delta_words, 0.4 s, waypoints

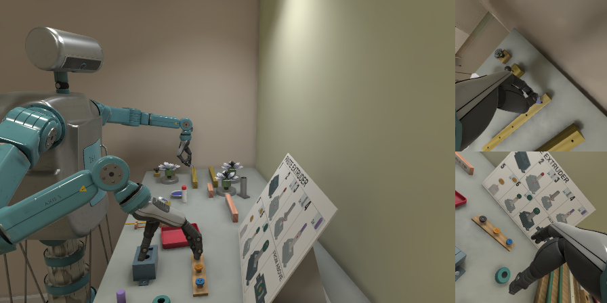R -126 364 574, 0 100 0, 99 0 17, 96, tips 15 -12 123, 21 106 124, 4 106 125. L -199 427 1569, 57 82 8, 81 -57 12, 0, tips 21 -58 117, 20 -68 126, 5 -35 77. Base. Camera 1356, 0 22 97, 100 -1 0

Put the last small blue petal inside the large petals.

L up 30t500496498i500503499m500501500
